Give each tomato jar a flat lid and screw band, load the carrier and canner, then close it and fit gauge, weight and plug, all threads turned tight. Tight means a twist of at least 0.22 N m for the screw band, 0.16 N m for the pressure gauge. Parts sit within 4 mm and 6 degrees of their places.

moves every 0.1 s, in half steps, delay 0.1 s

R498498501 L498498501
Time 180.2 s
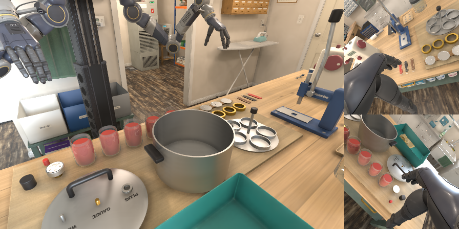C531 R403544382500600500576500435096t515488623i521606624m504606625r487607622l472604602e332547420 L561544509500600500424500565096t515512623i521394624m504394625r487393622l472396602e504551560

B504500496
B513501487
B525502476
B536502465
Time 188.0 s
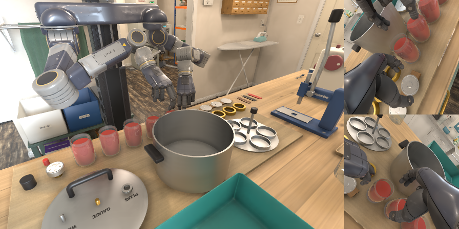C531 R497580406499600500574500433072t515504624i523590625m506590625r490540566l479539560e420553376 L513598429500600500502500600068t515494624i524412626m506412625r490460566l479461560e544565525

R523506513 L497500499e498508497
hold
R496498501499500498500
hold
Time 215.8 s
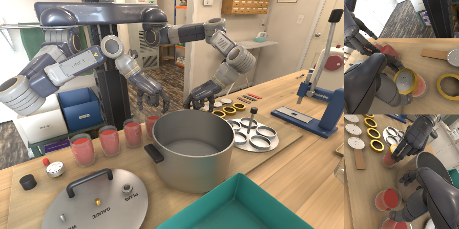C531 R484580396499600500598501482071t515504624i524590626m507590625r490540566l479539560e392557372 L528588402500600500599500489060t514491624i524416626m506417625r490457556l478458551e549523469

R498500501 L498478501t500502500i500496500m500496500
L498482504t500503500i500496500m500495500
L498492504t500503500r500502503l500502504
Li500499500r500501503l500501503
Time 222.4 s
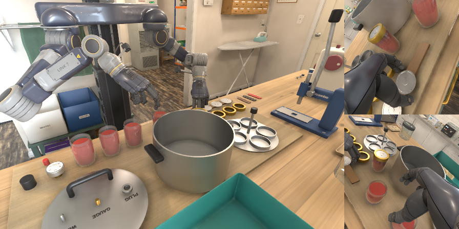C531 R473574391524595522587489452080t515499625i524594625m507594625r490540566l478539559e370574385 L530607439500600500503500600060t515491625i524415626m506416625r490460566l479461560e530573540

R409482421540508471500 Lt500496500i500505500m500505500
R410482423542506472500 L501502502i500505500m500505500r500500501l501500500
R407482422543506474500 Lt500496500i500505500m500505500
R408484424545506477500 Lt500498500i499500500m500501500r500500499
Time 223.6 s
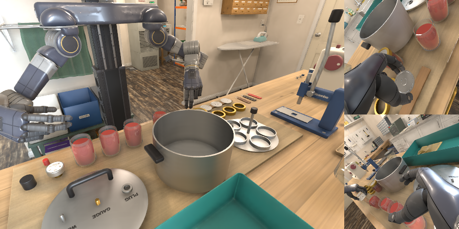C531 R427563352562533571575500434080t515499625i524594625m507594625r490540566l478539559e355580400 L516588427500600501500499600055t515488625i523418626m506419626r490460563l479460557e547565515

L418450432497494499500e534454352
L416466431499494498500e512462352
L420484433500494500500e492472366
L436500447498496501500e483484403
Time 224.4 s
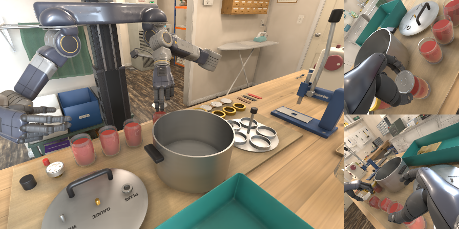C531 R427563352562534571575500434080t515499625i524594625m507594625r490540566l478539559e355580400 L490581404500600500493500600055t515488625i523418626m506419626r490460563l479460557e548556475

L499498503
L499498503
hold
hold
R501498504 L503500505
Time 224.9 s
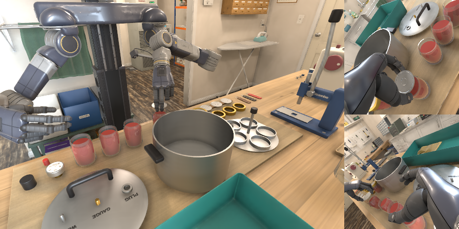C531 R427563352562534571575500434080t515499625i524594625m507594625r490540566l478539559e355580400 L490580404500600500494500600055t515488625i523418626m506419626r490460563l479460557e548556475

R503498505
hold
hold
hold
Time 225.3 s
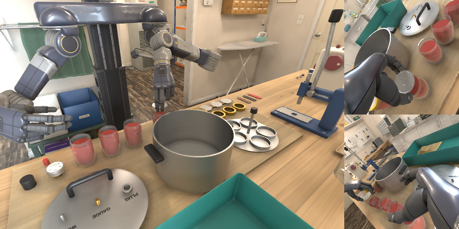C531 R427563352562534571575500434080t515499625i524594625m507594625r490540566l478539559e355580400 L490581405500600500494500600055t515488625i523418626m506419626r490460563l479460557e548556476

L500514507
L499528510
L498528508
L499520506t500498500r500499499l500500499
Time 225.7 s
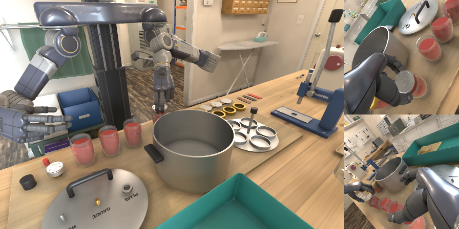C531 R427563352562534571575500434080t515499625i524594625m507594625r490540566l478539559e355580400 L490585406500600500494500600055t515488625i523418626m506419626r490460563l479460557e548559478

L502510503500498500500t500499500m500501500r500500499l500500499
L501502502t500501500i500499500m500499500r500500501l500500501
L499490503500498500500t500502500i500497500m500498500r500500501l500500501
L502476503t500501500i500499500m500499500
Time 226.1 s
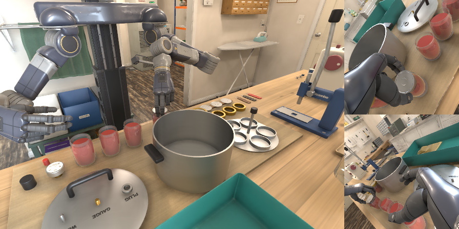C531 R427563352562534571575500434080t515499625i524594625m507594625r490540566l478539559e355580400 L490586406500600500493500600056t515489625i523418626m506418626r490460563l479460557e547560478

L514460507500498500500t500502500i500498500m500498500
L532454512500496500500t500508500i500492500m500491500r500500501l500500501e516472513
L566468523500490500500r500500502e522484550
R501498504 L594486533500486500500l500500501e519504586
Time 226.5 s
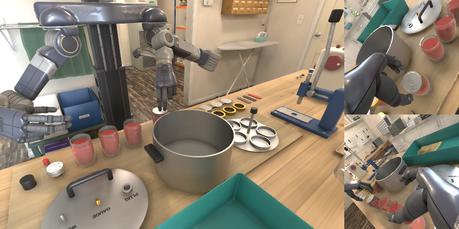C531 R427563352562534571575500434080t515499625i524594625m507594625r490540566l478539559e355580400 L495578407500600500490500599067t515494625i524412626m506412626r490460564l478460558e550556483

L607496537500486500500e512510598
L607498537500486500500l501500501
L605500535500484500500
L604502534500484500500
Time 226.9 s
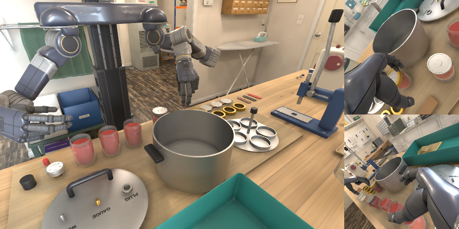C531 R427563353562534571575500434080t515499625i524594625m507594625r490540566l478539559e355580400 L518577415500600500479500598074t515498625i524409626m506408626r490460566l479461559e552559503

L599516533500486500500e486516572
L589536529500488500500e480522564
L558566522500492500500e472538548
L527584511e466548532
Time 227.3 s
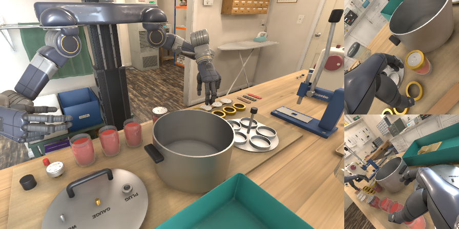C531 R427563352562534571575500434080t515499625i524594625m507594625r490540566l478539559e355580400 L539583421499600500469500595074t515498625i523409626m506408626r490460566l479460559e547565517

L509574506501498497500e470542520
L504554502e479528512
L501528502
hold
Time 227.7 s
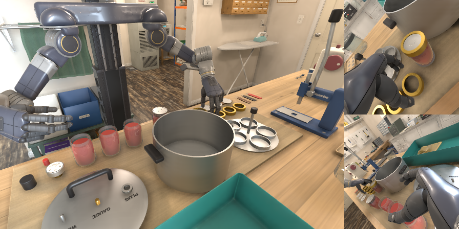C531 R427563352562534571575500434080t515499625i524594625m507594625r490540566l478539559e355580400 L541598422500600500468500595074t515498625i523409626m506408626r490460566l479460559e542571521

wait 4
L498498501
hold
L498498501
hold
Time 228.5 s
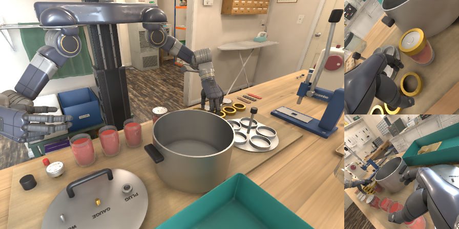C531 R427563352562534571575500434080t515499625i524594625m507594625r490540566l478539559e355580400 L541598421500600500468500595074t515498625i523409626m506408626r490460566l479460559e542571521

hold
L499516503498498501500
L499530503
L499534503
L501530502t500497500i500503500m500504500
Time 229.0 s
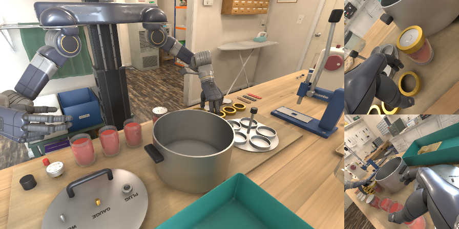C531 R427563352562534571575500434080t515499625i524594625m507594625r490540566l478539559e355580400 L541602421500600500467500594074t515498625i523409626m506408626r490460566l479460559e540574522

L499524503t500489500i500511500m500512500
L498514501t500489500m500512500
L498506501t500490500i500511500m500510500
L499502503t500497500i500500499m500501499
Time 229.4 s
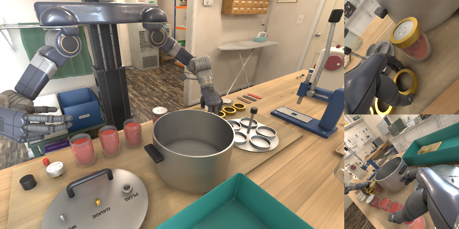C531 R427563352562534571575500434080t515499625i524594625m507594625r490540566l478539559e355580400 L541607421500600499467501594060t515492625i524417626m506418626r490460566l479460559e538576522

L499502503501500502500t500488500i500503500m500504499r500500498l500500498
Lt501479498i499506500m500508498r500500497
Lt501478497i499509499m500510498l500500497
L499496503t502478497i499511499m500512498r500500497
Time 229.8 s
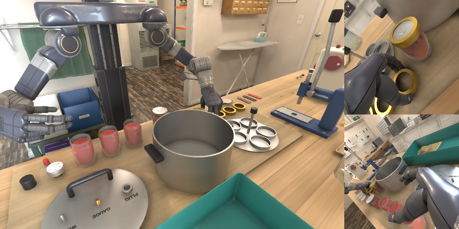C531 R427563352562534571575500434080t515499625i524594625m507594625r490540566l478539559e356580400 L541607421499600500467500594058t515490625i524417626m506417625r491460563l479460557e538576522

L499470503m500513498r500500497l501500498
L498436501i499511499l501499498e529466486
L489406498500498500500t501478497r499500497l500499498e543450474
L477392494500496500500e547444459
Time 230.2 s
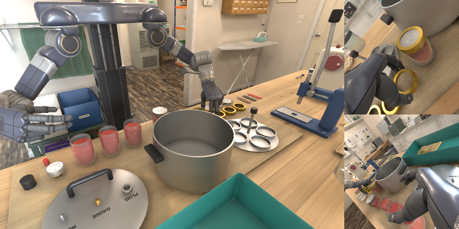C531 R427563352562534571575500434080t515499625i524594625m507594625r490540566l478539559e356580400 L540594421499600500466500594058t516490625i524417625m506417625r490460560l479460554e543570519

L458398487500492500500r500499497l500500498e544444444
L437418482500488500500e538448427
L413452474500484500500r500499498l500499498e527460407
L395484469500480500500e513474386
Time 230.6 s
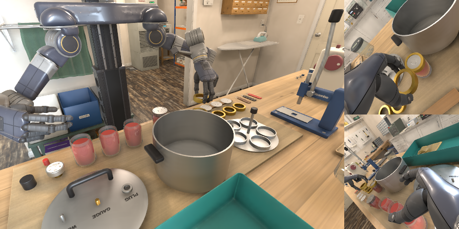C531 R427563353562534571575500434080t515499625i524594625m507594625r490540566l478539559e355580400 L527577417499600500458500591058t516490625i524417625m506417625r490459557l479459552e551559504

L389500466499478498500e497482370
L389502466499478498500r500499499e483476360
L390504468500478500500e477452361
L398508470498480501500e473430376
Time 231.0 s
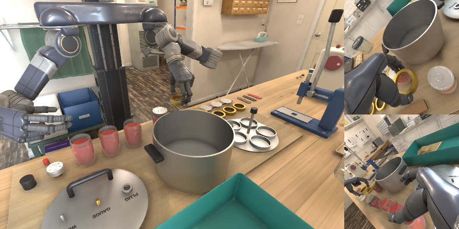C531 R427563352562534571575500434080t515499625i524594625m507594625r490540566l478539559e355580400 L503578410500600500444500583058t516490625i524417625m506417625r490458556l478458551e549552474

L422514477498484501500e469438407
L448516487501490502500e474460440
L475510495501496502500e486480471
L494504502498498501500
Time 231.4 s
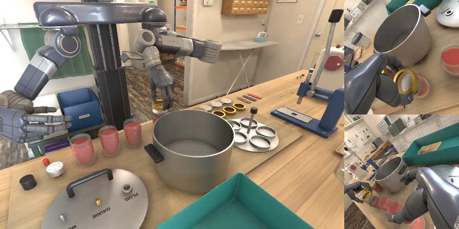C531 R427563352562534571575500434080t515499625i524594625m507594625r490540566l478539559e355580400 L490581406500600500437500578058t516490625i524417625m506417625r490458556l478458551e543542459

hold
hold
hold
hold
L494504509487500487500e494470487
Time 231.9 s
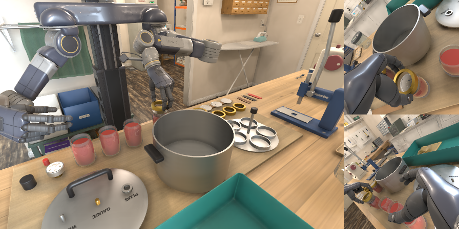C531 R427563352562534571575500434080t515499625i524594625m507594625r490540566l478539559e355580400 L490581406500600500437500578058t516490625i524417625m506417625r490458556l478458551e543542459

L489508517476500475500e486444471
L491510516477500477500e486450471
L496510508483500485500e483470478
L503506498494500494500e496484493
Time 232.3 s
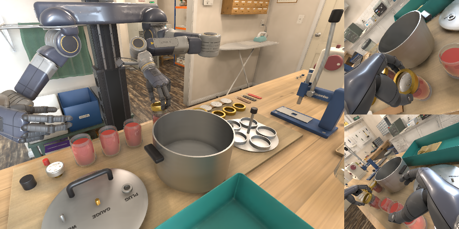C531 R427563352562534571575500434080t515499625i524594625m507594625r490540566l478539559e355580400 L489583407514598486438520576058t516490625i524417625m506417625r490458556l478458551e540533454

L508504494504500502500
L510504493511500509500
L508506494518500517500
L507508496521500517500
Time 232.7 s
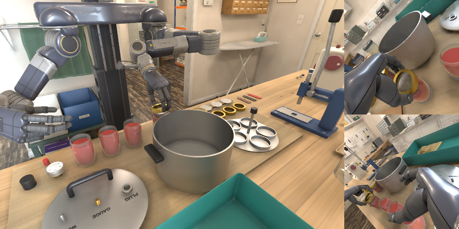C531 R427563352562534571575500434080t515499625i524594625m507594625r490540566l478539559e355580400 L490584406511599490438515577058t516490625i524417625m506418625r490458556l478458551e543533457

L503510498518500517500
L501510502511496512500
L501508504502494506500
L501504504
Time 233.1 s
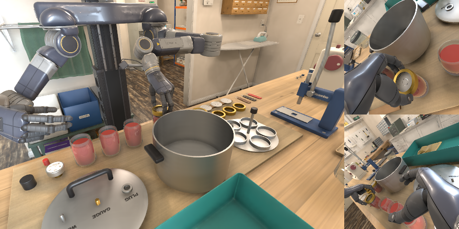C531 R427563352562534571575500434080t515499625i524594625m507594625r490540566l478539559e355580400 L490587405501600501436500577058t516490625i524417625m506418625r490458556l478458551e544536459

hold
L499500503498500501500
hold
L499500503500508500500t501474496i498513499m500513497r499499500
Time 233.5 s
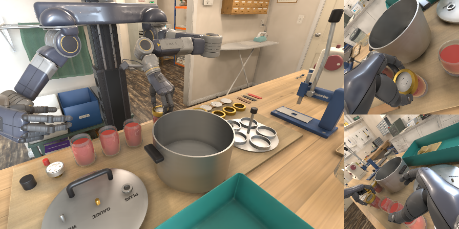C531 R427563352562534571575500434080t515499625i524594625m507594625r490540566l478539559e355580400 L490587405500600500435500576058t515490624i524417625m506418625r490458556l478458551e544536459

L499504503500546500500t501471495i498514499m500515497l500500499e529488548
L501508504500588500500
L502510506500602500500e545494607
L502512506501598502500t502471495e536486597
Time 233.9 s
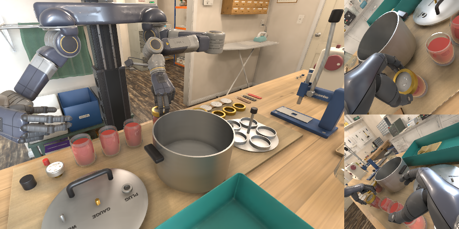C531 R427563353562534571575500434080t515499625i524594625m507594625r490540566l478539559e356580400 L490587405500600500482500598057t515489624i524417625m506417625r490457556l478458551e552534475

L502512506503588501500e518456567
L500512507503576501500e504426538
L502512506501568502500e497430521
L502510506501564502500e501484512
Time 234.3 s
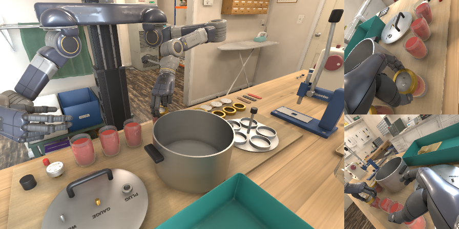C531 R427563352562534571575500434080t515499625i524594625m507594625r490540566l478539559e355580400 L490587405500600500540500592057t515489624i524417625m506417625r489457556l478458551e554521485

L502512506503564501500e504540499
L502512506503568501500e506562494
L502512506503572501500e500564478
L502512506502582499500e491564461
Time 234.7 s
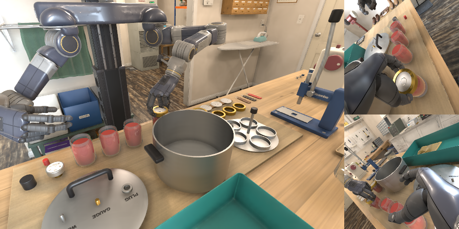C531 R427563352562534571575500434080t515499625i524594625m507594625r490540566l478539559e355580400 L490587405500600500579501561057t515489624i524417625m506417625r489457556l478458551e555530484

L502512506502598499500e480550434
L502512506502608499500e468534413
L502510506503614498500e458518401
L503508505503614498500e447502396
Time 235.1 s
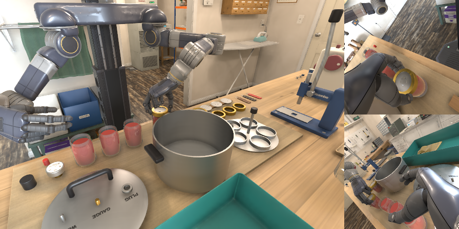C531 R427563352562534571575500434080t515499625i524594625m507594625r490540566l478539559e355581400 L490587405500600499599500489057t515489624i524417625m506417625r490457556l478458551e549537468

L503504505502612499500t501474496m501514497e441492400
L503502505502580499500t500488499i499506500m500507499
L503500505502532499500t500501500i500499500m499500500
L503500505502472499500t500502500i500498500m500498500
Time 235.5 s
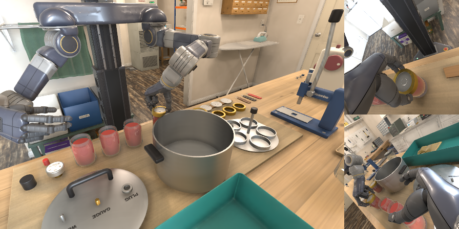C531 R427563352562534571575500434080t515499625i524594625m507594625r490540566l478539559e355580400 L490587405500600500578500438059t515491624i524416626m505417625r489457556l478458551e541536455

L503502505501422497500t500502500i500497500m500497500e540508560
L503502505499396498500t501503500i500496500m500496500
L501500504500388500500t500509500i500491500m500491500r500501502l500501501e548496593
L499498503498390501500t500509500i500492500m501489500r500500504l501502505
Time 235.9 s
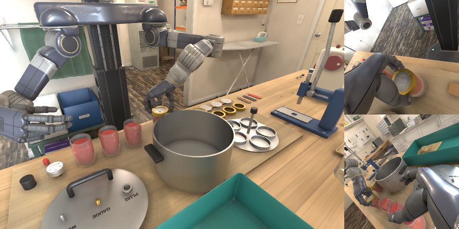C531 R427563353562534571575500434080t515499625i524594625m507594625r490540566l478539559e355581400 L491588406501600501600499503070t515495625i524411626m505411625r490457557l478459551e550537471

L499498503497392499500m501493500r500501504l501501504e531466585
L499498503498402501500t500502500m501498500r501503504l500500504
L499498503498420501500m500501500r501502504l500501504e508430540
L499500503500430500500r500501505l501501504
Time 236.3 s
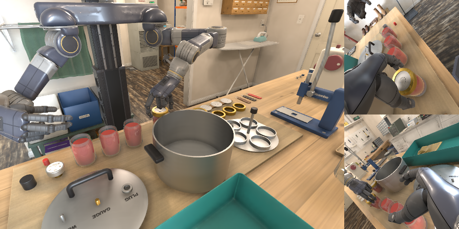C531 R427563353562534571575500434080t515499625i524594625m507594625r490540566l478539559e355580400 L491588406500600500573500568082t515501624i524406626m506404625r490460562l478460556e555526485

L499500503500434500500e487410502
L498498504498436501500e489446495
L498498504500438500500l500500501e501506490
L498500501500438500500e508552483
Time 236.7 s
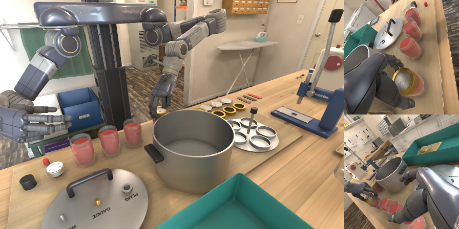C531 R427563352562534571575500434080t515499625i524594625m507594625r490540566l478539559e355580400 L490588406500600501534499594081t515501625i524406626m506405625r490460566l479461559e553516485

L500500500497430499500e501590466
L502498499497414499500e489584440
L502496499499402498500t500494500i500506500m500507500
L500496500499394498500t500489500i500511500m500512500
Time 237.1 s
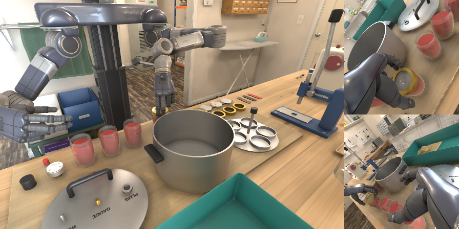C531 R428563352562534571575500434080t515499625i524594625m507594625r490540566l478539559e355581400 L490588406499600500473499596079t515500625i524407626m506406625r490460566l478461560e551531473

L498496501499406498500t500489500i500511500m500512500
L498498501499448498500t500489500i500511500m500512500
Lt500499500i500500499m500501500
L503500505t501491500i500502500m500503499r500500499l500500499
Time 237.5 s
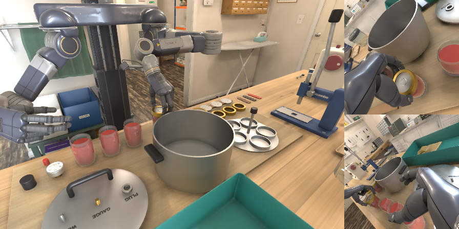C531 R427563352562534571575500434080t515499625i524594625m507594625r490540566l478539559e355581400 L490587405499600499435500576060t514492625i524417626m506417626r490460566l478461560e544533459

Lt502479498i499507500m500508498r500500497l501500497
Lt502471496i499513499m500513497
L501502502502518499500i499514499m500514497r500500497l501499497e509490513
L501508502502560499500t501471495i498517498m500517497r500500497l501499497
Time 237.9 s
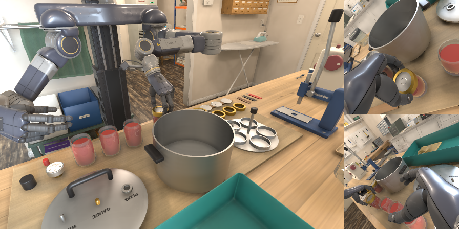C531 R427563352562534571575500434080t515499625i524594625m507594625r490540566l478539559e355581400 L490588406500600500439500579057t516489625i524417626m506417625r490460563l479461557e545532461

L501512504501594502500i498516498e550496601
Re500498500 L500512507501600502500m500516497r500500497l500500498e545494607
L500514507503596501500l500500498e529476587
L500514507503586501500r500499497l500500498e515474562
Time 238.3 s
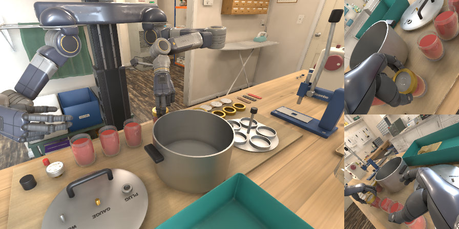C531 R427563353562534571575500434080t515499625i524594625m507594625r490540566l478539559e355580400 L490588405501600500505500600057t515489625i524417625m506417625r490460559l479460554e554528480

L500514507504576502500e509492542
L502514506502572503500l500499498e505512526
L502514506501572502500
L502512506503572501500m500515497r500499499e500562493
